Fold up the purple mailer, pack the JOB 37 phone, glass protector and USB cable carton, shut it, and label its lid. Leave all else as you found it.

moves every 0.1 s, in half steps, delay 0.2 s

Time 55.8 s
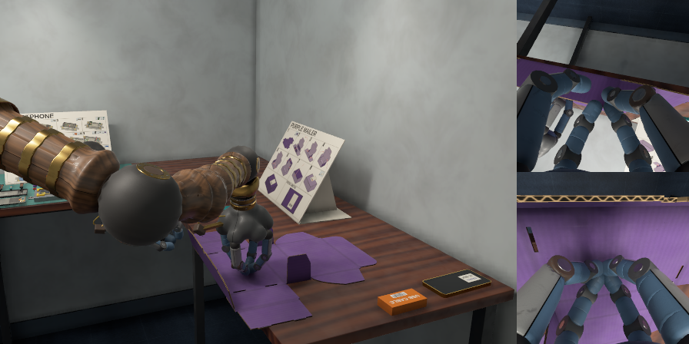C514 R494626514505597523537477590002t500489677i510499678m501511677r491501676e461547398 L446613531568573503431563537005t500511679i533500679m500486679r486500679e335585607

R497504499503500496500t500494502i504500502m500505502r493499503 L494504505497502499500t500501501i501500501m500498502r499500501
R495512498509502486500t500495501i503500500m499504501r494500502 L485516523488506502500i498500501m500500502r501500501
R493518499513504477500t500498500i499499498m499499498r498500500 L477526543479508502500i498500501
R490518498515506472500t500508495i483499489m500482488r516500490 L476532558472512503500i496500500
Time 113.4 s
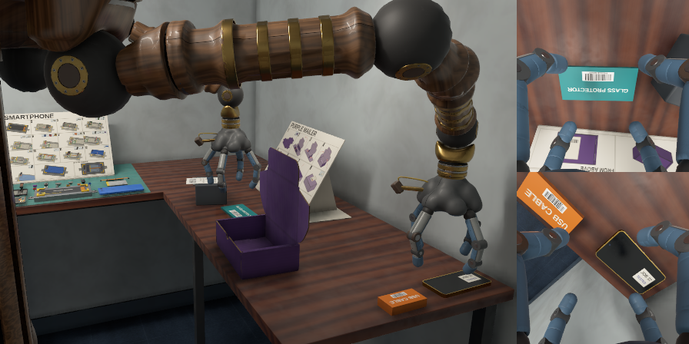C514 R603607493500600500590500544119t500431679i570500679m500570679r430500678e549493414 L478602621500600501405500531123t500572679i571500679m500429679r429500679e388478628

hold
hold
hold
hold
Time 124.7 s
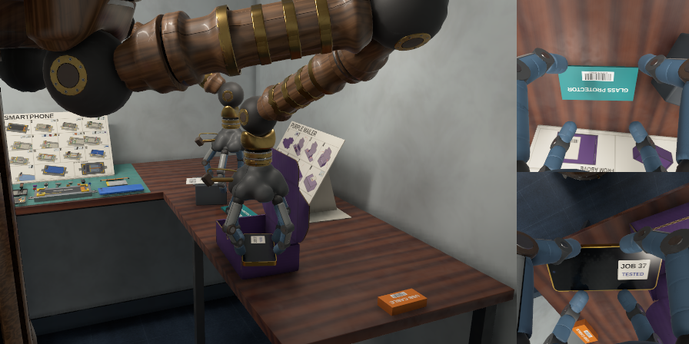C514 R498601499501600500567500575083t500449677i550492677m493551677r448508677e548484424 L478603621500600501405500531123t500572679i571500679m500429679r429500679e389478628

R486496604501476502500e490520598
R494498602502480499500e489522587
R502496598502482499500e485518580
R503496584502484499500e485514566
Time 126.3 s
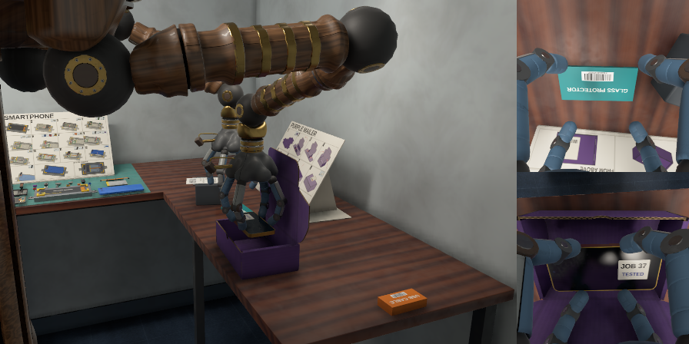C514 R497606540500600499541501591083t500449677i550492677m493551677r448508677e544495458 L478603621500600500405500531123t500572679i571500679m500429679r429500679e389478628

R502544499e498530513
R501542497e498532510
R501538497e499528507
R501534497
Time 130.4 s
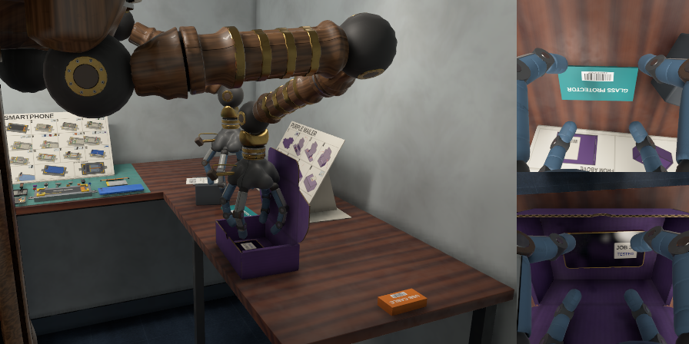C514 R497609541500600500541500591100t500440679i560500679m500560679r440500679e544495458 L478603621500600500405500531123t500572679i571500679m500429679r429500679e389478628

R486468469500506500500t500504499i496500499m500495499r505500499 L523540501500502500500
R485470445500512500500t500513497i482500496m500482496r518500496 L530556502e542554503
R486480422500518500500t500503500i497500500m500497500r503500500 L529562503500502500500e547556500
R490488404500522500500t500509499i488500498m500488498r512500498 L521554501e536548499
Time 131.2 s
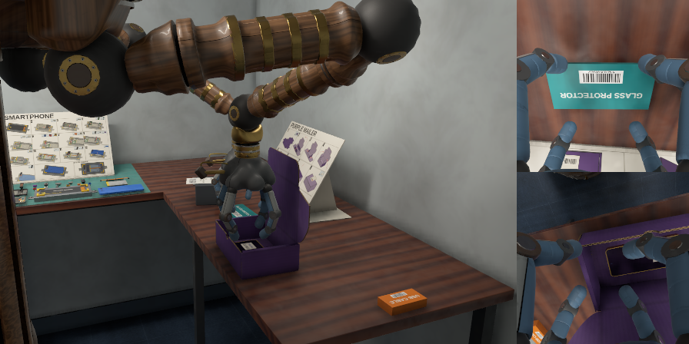C514 R495603512501600501563499578084t500447678i551500678m500551678r449500678e548487435 L486620622500600500406500533123t500572679i571500679m500429679r429500679e398492628

R535502403498534501500e500490387
R548504410498536501500r499500500e492490389
R558504420500536500500e485492393
R566504432500536500500e481490406 L499498498
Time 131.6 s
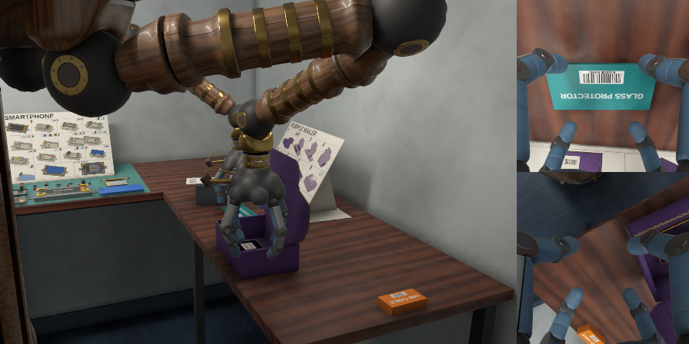C514 R502603491500600500581500559089t500446679i554500679m500555679r446500679e547485410 L486620622500600500405500533123t500572679i571500679m500429679r429500679e398492628

R576506442498536501500e480492418
R584506454498536501500e481496433
R592506465499536498500e484500447
R598506476499536498500e489506465
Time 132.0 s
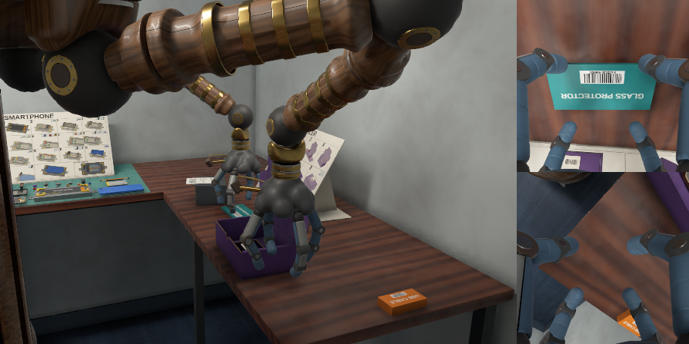C514 R519605478499600500594501534089t500446679i554500679m500555679r445500679e543482390 L486620622500600500405500533123t500572679i571500679m500429679r429500679e398492628

R602508483499536498500e494510476
R604506491499536498500e500516491
R604506500499534498500e505518502
R603508507501534497500e509522513
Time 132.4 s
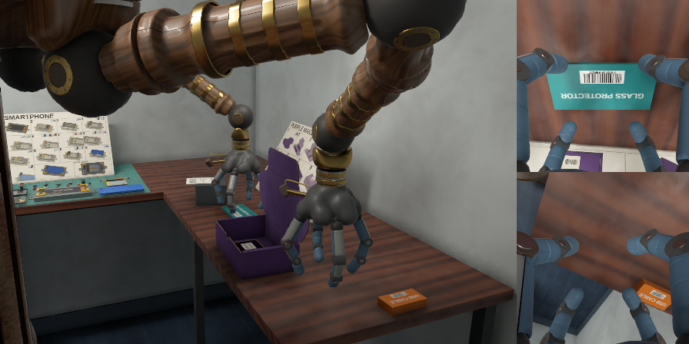C514 R542606474499600500600501506090t500446679i554500679m500555679r445500679e541484383 L486620622500600500405500533123t500572679i571500679m500429679r429500679e398492628

R601508513501534497500e512526519
R600508515501534497500e515528528
R596506520501534497500e517526536
R579506518499528498500e516522539
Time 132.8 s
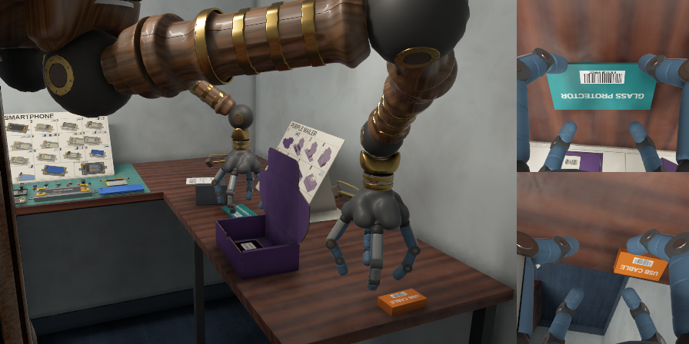C514 R565609476499600500598501480090t500446679i554500679m500555679r445500679e543489386 L486620622500600500405500533123t500572679i571500679m500429679r429500679e398492628

R559504514499520498500
R531500508501512497500
hold
R497498499
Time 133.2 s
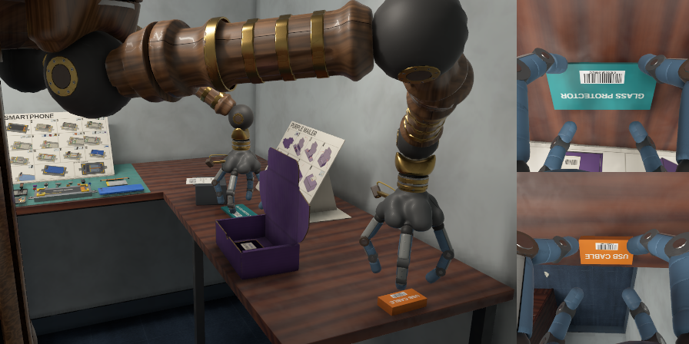C514 R579610479499600500593501464090t500446679i554500679m500555679r445500679e545492391 L486620622500600500405500533123t500572679i571500679m500429679r429500679e398492628

hold
hold
hold
hold
R496498502
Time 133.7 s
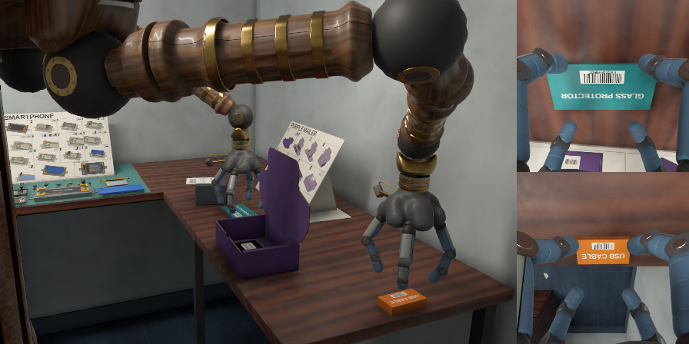C514 R579610479500600500593500464090t500446679i554500679m500555679r445500679e545493391 L486620622500600500405500533123t500572679i571500679m500429679r429500679e398492628

hold
hold
hold
R497498499 L497508499
L497516499
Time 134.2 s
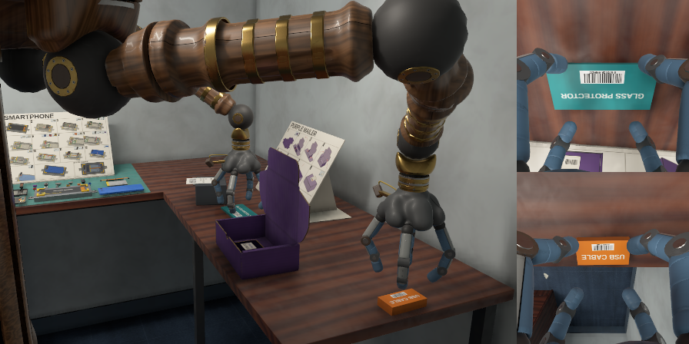C514 R579610479500600500593500464090t500446679i554500679m500555679r445500679e545493392 L486620622500600500405500533123t500572679i571500679m500429679r429500679e398492628

L497524499
L498526501
L497522499e512516498
L497514499
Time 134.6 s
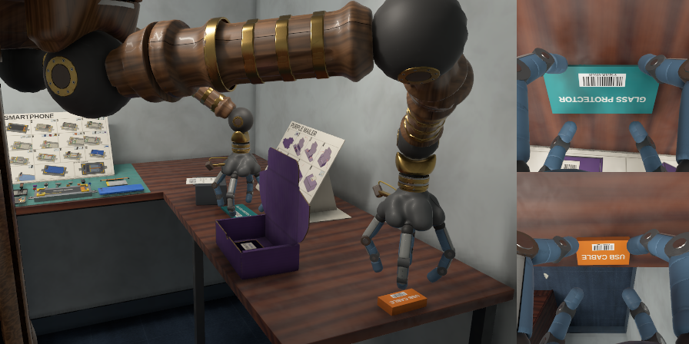C514 R579610479500600500593500464090t500446679i554500679m500555679r445500679e545493392 L486624622500600500405500533123t500572679i571500679m500429679r429500679e399496629

L499506498
hold
hold
Lt500498500i497500500m501503500r503500500
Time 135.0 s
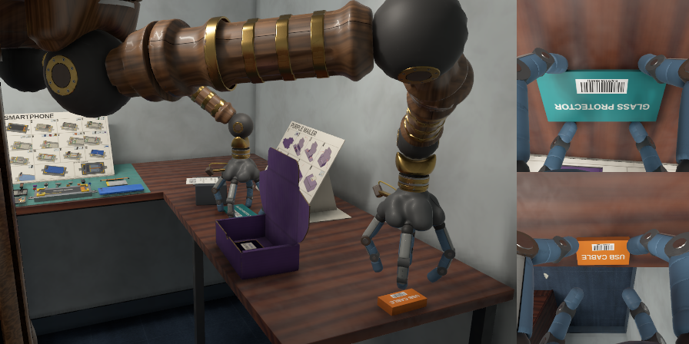C514 R579610479500600500593500464090t500446679i554500679m500555679r445500679e545493392 L486627622500600500405500533123t500572679i571500679m500429679r429500679e400497628

L497498499t500492500i492500500m501508500r508500500
Lt500488500i488500500m500512500r512500500
L498496501t500500499i499500500m500501500r501500500
Lt500498499i496499499m501505499r505501499
Lt500497499i495498499m502506499r506502499
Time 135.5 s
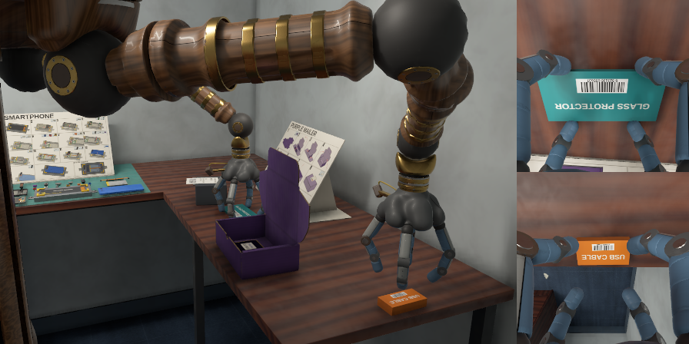C514 R579610479500600500593500464090t500446679i554500679m500555679r445500679e545493392 L486627622500600500405500533113t500567679i566501679m499434679r434499679e400496628

Lt500494500i492498499m502508499r508502499
Lt500494499i492498499
Lt500493499i491499499m501508499r508501499
Lt500493499i490499499m501509499r509501499
Lt500494500i489499499m501510499r510501499
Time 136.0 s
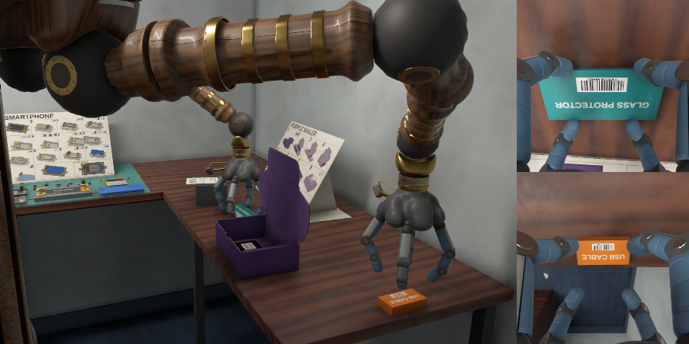C514 R579610479500600500593500464090t500446679i554500679m500555679r445500679e545493392 L486626622500600500406500533106t500563678i563501679m499437679r438499678e400496628

L497504499t500494499i488499498m501511498r511501498
Li488498498m501511498r511501498
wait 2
L497496499
L497488499
L497478499
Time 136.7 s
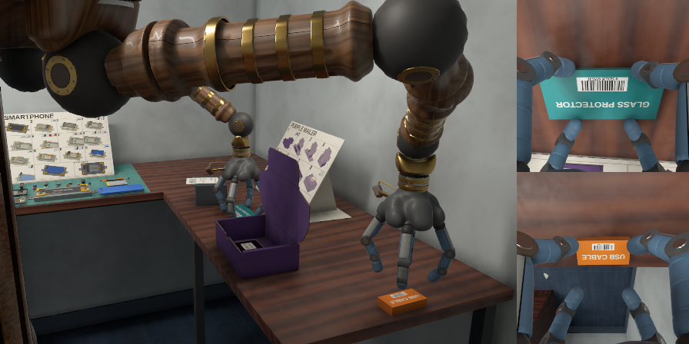C514 R579610479500600500593500464090t500446679i554500679m500555679r445500679e545493392 L486626622500600500406500533101t500561678i562502678m498440678r440498678e400496628

L497472499
L497474499
L497480499
L498488501
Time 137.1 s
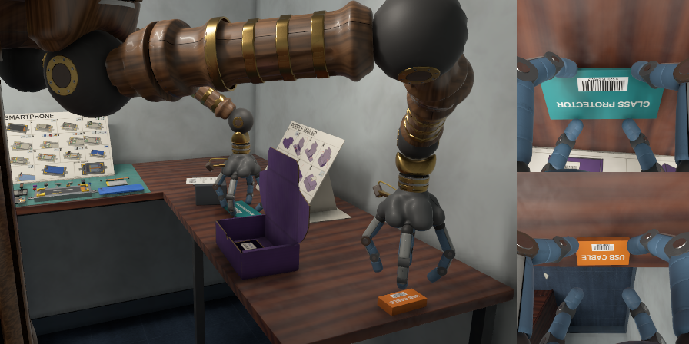C514 R579610479500600500593500464090t500446679i554500679m500555679r445500679e545493392 L486622622500600500405500533101t500561678i559504678m496440678r441496678e399494629

hold
hold
hold
L481486485e497486499
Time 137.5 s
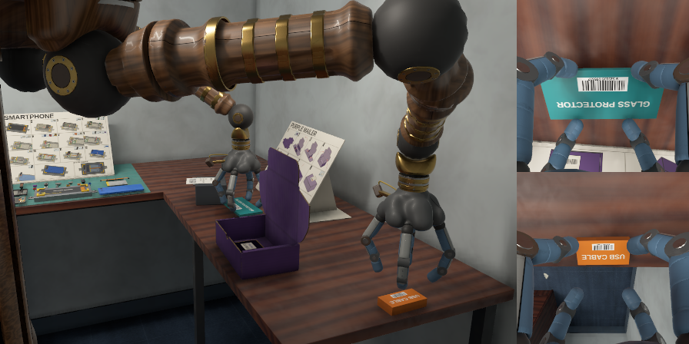C514 R579610479500600500593500464090t500446679i554500679m500555679r445500679e545493392 L486620622500600500405500533101t500561678i559504678m496440678r441496678e398493629

L463474467500502500500e482470500
L449464454e475460500
L443458442500502500500e468456499
L446456431
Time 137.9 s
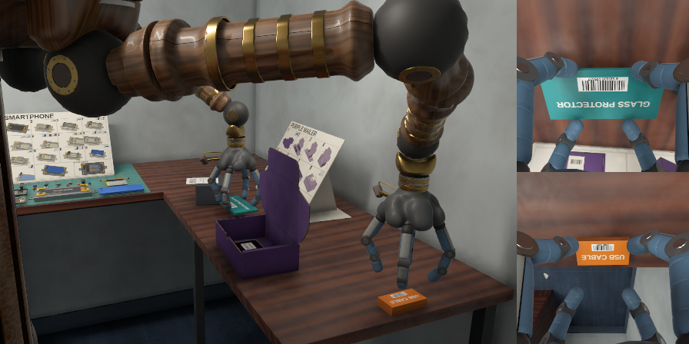C514 R579610479500600500593500464090t500446679i554500679m500555679r445500679e545493391 L479615616500600500406500533101t500561678i559504678m496440678r441496678e393485629

L454458420498504501500e468488503
L468460413e481496503
L481466411498502501500e507488496
L494470406498504501500e533484490
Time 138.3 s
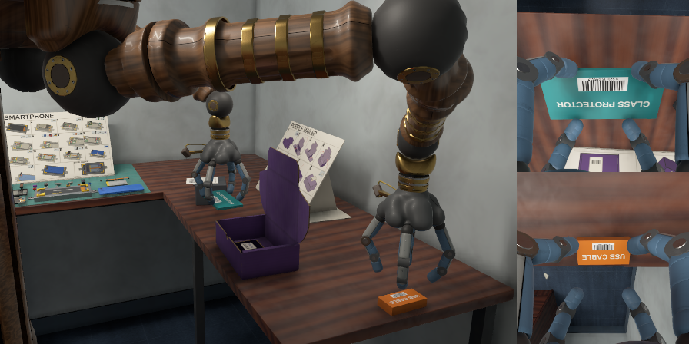C514 R579610479500600500593500464090t500446679i554500679m500555679r445500679e545493392 L470606599501600501406500535101t500561678i559504678m496440678r441496678e386479628

L504474403e547490487
L517480403498504501500e561498484
L527484405e573502480
L535488407498502501500e579512479
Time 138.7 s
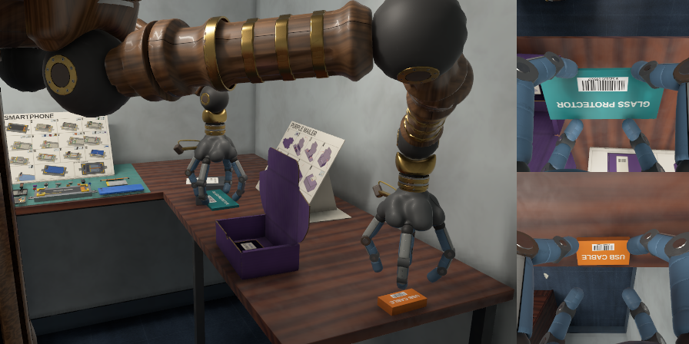C514 R579610479500600500593500464090t500446679i554500679m500555679r445500679e545493392 L471600578500600501407500538101t500561678i559504678m496440678r441496678e395475625

L543494410500502500500e587514473
L550500413500504500500e590520469
L553502416e588524465
L556504421e586526462
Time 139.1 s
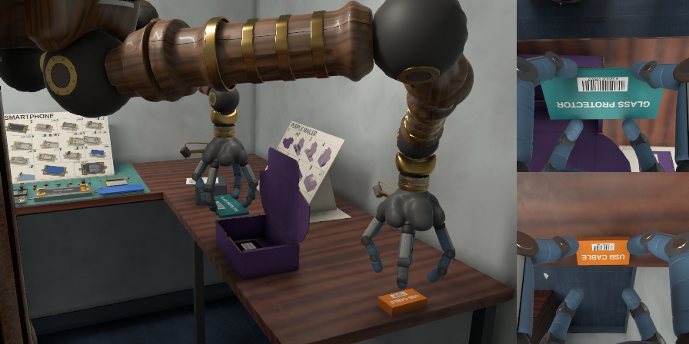C514 R579610479500600500593500464090t500446679i554500679m500555679r445500679e545493392 L480599558500600501408500540101t500561678i559504678m496440678r441496678e414477619

L555506428499502498500e579526461
L548506441e562524468
L536504456499502498500e547522473
L518502477e526514484
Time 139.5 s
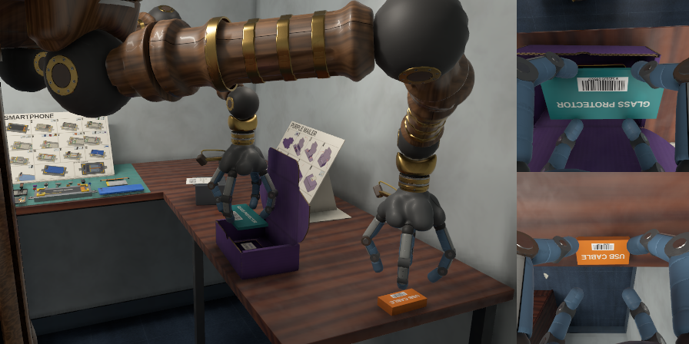C514 R579610479500600500593500464090t500446679i554500679m500555679r445500679e545492392 L493601542500600501409499541101t500561678i559504678m496440678r441496678e431481611

hold
L496498500
hold
hold
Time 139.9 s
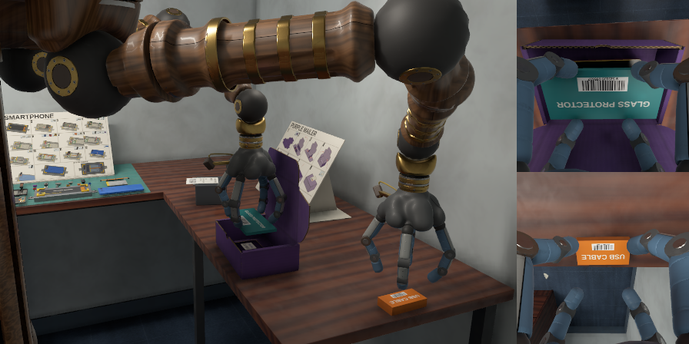C514 R579610479500600500593500464090t500446679i554500679m500555679r445500679e545492392 L495601539500600500409500541101t500561678i559504678m496440678r441496678e434482609

hold
hold
L496498502
hold
hold
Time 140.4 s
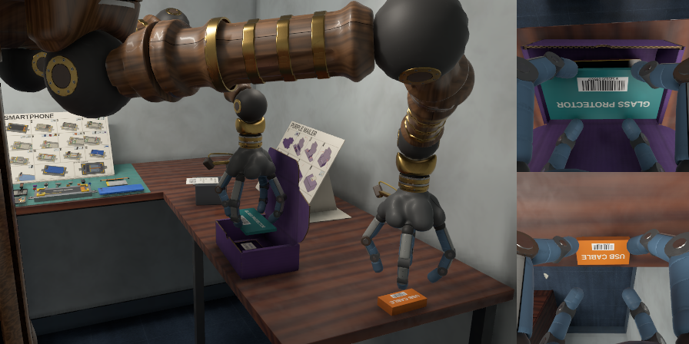C514 R579610479500600500593500464090t500446679i554500679m500555679r445500679e545493392 L495601539500600500409500541101t500561678i559504678m496440678r441496678e434482609

hold
L501510502
L506524503
L509536504
L509542504e514532497
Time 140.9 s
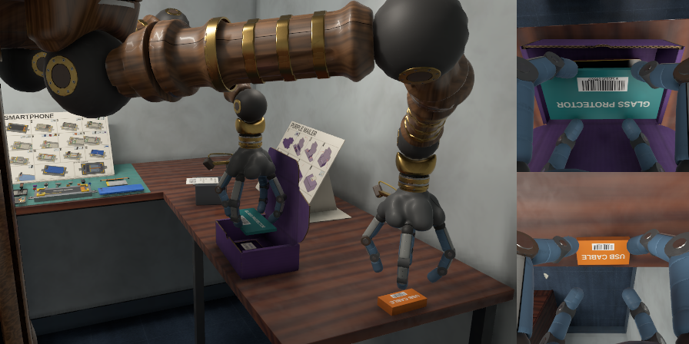C514 R579610479500600500593500464090t500446679i554500679m500555679r445500679e545493392 L496603540500600500409500541101t500561678i559504678m496440678r441496678e435485609

L505548504e517534493
L502548504e515538494
L498546501e512534496
L497540499
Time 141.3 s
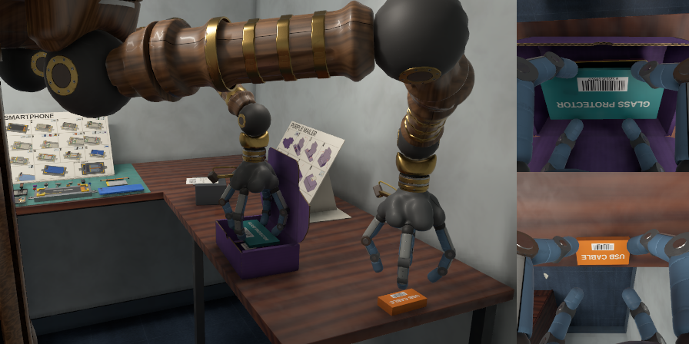C514 R579610479500600500593500464090t500446679i554500679m500555679r445500679e545492392 L498613540500600500409500541101t500561678i559504678m496440678r441496678e438492608

L498532501
L498524501
L498516501
L498510501
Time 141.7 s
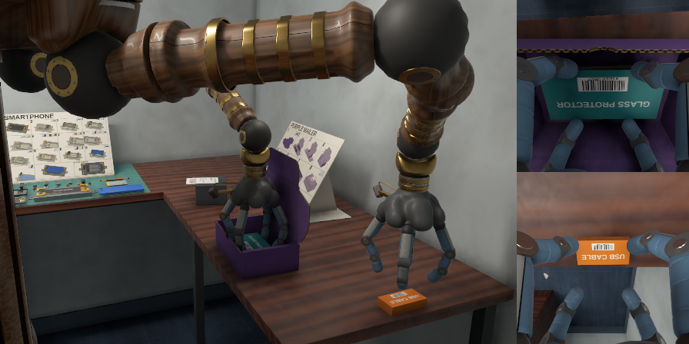C514 R579610479500600500593500464090t500446679i554500679m500555679r445500679e545493392 L498622540500600500409500541101t500561678i559504678m496440678r441496678e439497607

hold
hold
L498498501
hold
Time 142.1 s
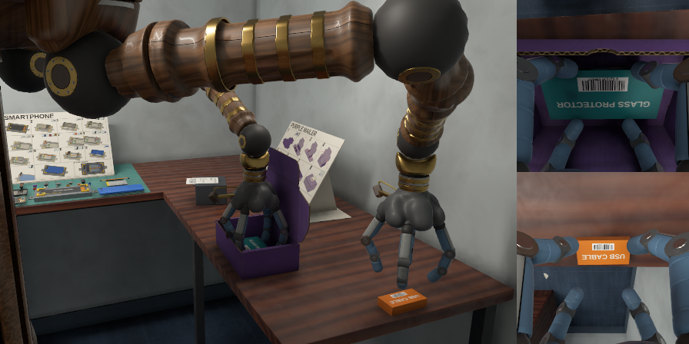C514 R579610479500600500593500464090t500446679i554500679m500555679r445500679e545493392 L498623540500600500409500541101t500561678i559504678m496440678r441496678e439498607

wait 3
Lt500496500i494496499m504507499r506504499
Lt500501500i501496500m504500500r499504500
Lt500506501i507496501m504493501r492504501
L497500499t500507501i509496501m504492501r491504501
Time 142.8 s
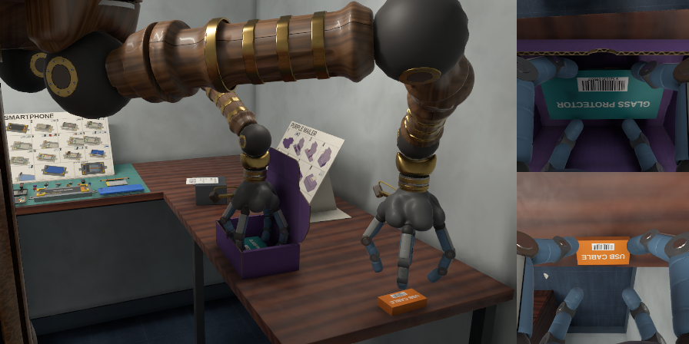C514 R579610479500600500593500464090t500446679i554500679m500555679r445500679e545493392 L498623541500600500409500541101t500561678i559504678m496440678r441496678e439498607

Lt500507500i508497500m503492500r492502500
Lt500505500m501496500r496500500
Lt500501500i501500500
Lt500499500m499500500
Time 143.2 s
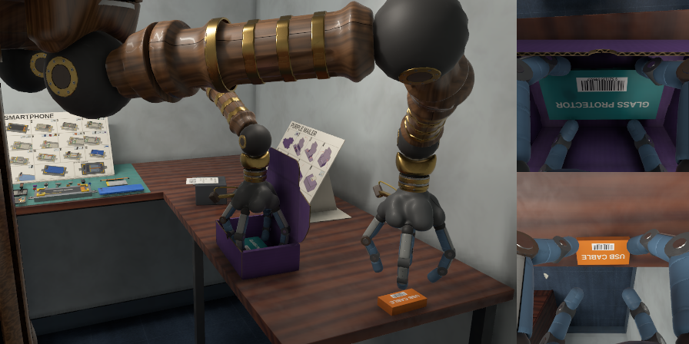C514 R579610479500600500593500464090t500446679i554500679m500555679r445500679e545493392 L498623540500600500409500541118t500569679i569500679m501432679r432500679e439498607

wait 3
L496498502
L496492502
L496480500t500499500i499500500m500501500r501500500
L496464500t500495500i495500500m500505500r505500500
L495450498e494470501
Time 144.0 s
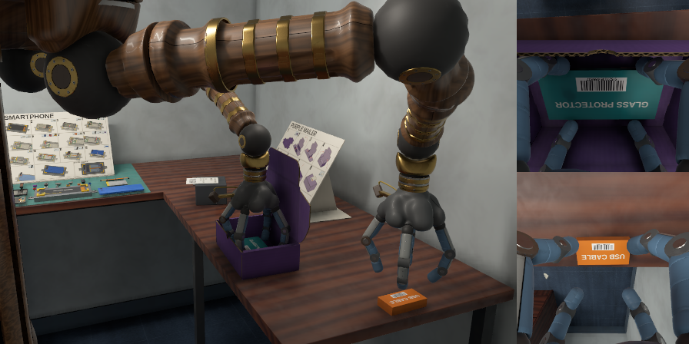C514 R579610479500600500593500464090t500446679i554500679m500555679r445500679e545493392 L498622541500600500409500541117t500568679i568500679m500432679r432500679e439497608

L495444498t500495500i495500500m500505500r505500500e495466498
L495448498t500495500i495500500m500505500r505500500e490470503
L497466499t500494499i492500499m500508499r508500499e496482500
L498486501t500499500i499500500m500501500r501500500
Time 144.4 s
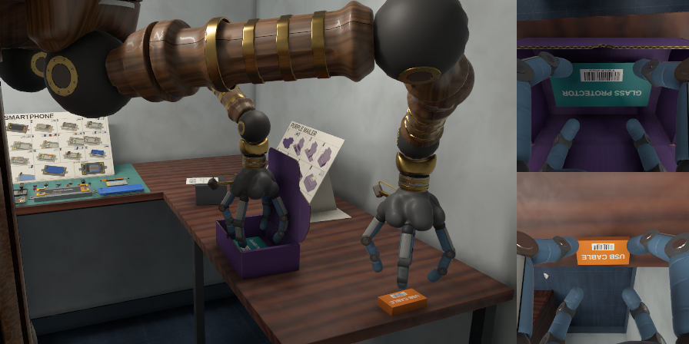C514 R579610479500600500593500464090t500446679i554500679m500555679r445500679e545493392 L498611540500600500409500541106t500563679i563500679m500437679r437500679e436489608

Lt500500501i499500500m500501500r501500500
Lt500501500i501500500m500499500r499500500
L496498500t500499500i499500500m500501500r501500500
R496508502 L488486504t500493500i493500500m500507500r507500500
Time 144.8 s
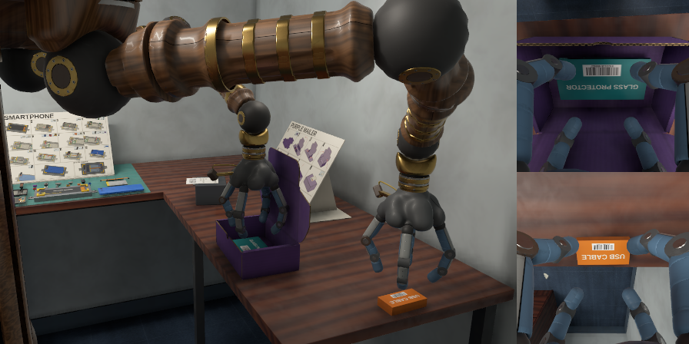C514 R579610479500600500593500464090t500446679i554500679m500555679r445500679e545493392 L498609540500600500409500541100t500560679i559500679m500441679r441500679e436488608

R497522504 L480470508497500499500t500488500i488500500m500512500r512500500
R497528504500498500500 L468458526492500497500t500488500i488500500m500512500r512500500
R497528504 L456456550488500495500t500488500i488500500m500512500r512500500e415478549
R496518505 L448460570484500495500t500488500i488500500m500512500r512500500e387486561
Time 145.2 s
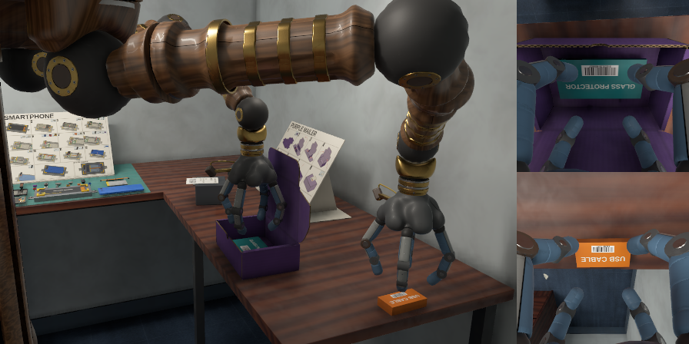C514 R579614480500600500593501464090t500446679i554500679m500555679r445500679e546496393 L495604541501600499409501541082t500551679i551500679m500449679r449500679e430485612

L445466580481500494500t500488500i488500500m500512500r512500500e370500563
L445470585480500492500t500488500i488500500m500512500r512500500e364506555
L446472587481500494500t500496499i493500498m500507498r506500498e364512546
L447470584481500494500t500499500i499500500m500501500r501500500e367520535
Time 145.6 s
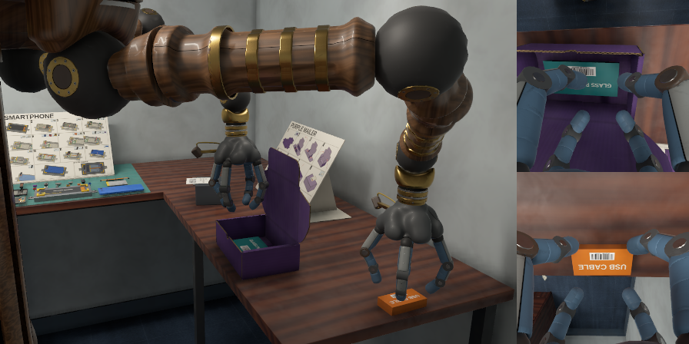C514 R579617480500600500594500465090t500446679i554500679m500555679r445500679e546498393 L485596557506599487409511541053t500536679i537500679m500463679r463500679e401482625

L449472583481500494500t500498500i497500500m500503500r503500500e372526526
L455476573484500495500t500489496i486500495m500514495r514500495e391524516
L462480558487500496500t500499500i500500501m500500501r500500501
L477488534t500499499i498500499m500502499r502500499
